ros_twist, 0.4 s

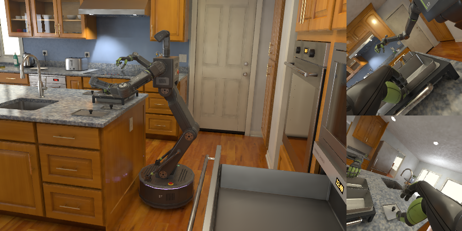R 563 -336 1171, 25 55 -80, 57 58 58, 35, tips 15 22 125, 24 71 126, 6 72 125, -10 40 66, -22 39 60. L 471 171 994, -2 -43 -90, 15 89 -43, 0, tips 16 -43 122, 21 -55 125, 5 -53 125, -12 -53 121, -27 -49 108. Base. Camera -519 2397 1487, 19 -95 -27, -98 -20 2

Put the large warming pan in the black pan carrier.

right_twist: {linear: {x: 0.040, y: 0.034, z: -0.031}, angular: {x: -0.10, y: -0.03, z: -0.10}}
right_gripper: {position: 0.043}
right_thumb: {thumb_x: 0.000, thumb_y: -0.010, thumb_z: 0.000}
right_index: {index_x: 0.000, index_y: 0.011, index_z: 0.000}
right_middle: {middle_x: 0.000, middle_y: 0.011, middle_z: 0.000}
right_ring: {ring_x: 0.000, ring_y: 0.000, ring_z: 0.000}
right_little: {little_x: 0.000, little_y: 0.000, little_z: 0.000}
left_twist: {linear: {x: 0.000, y: 0.000, z: -0.001}, angular: {x: 0.00, y: 0.01, z: 0.01}}
left_gripper: {position: 0.000}
left_thumb: {thumb_x: 0.003, thumb_y: 0.056, thumb_z: 0.035}
left_index: {index_x: 0.005, index_y: -0.052, index_z: 0.034}
left_middle: {middle_x: 0.001, middle_y: -0.019, middle_z: 0.012}
left_ring: {ring_x: -0.001, ring_y: -0.002, ring_z: 0.003}
left_little: {little_x: 0.000, little_y: 0.000, little_z: 0.000}
cmd_vel: {linear: {x: 0.000, y: 0.000}, angular: {z: 0.000}}
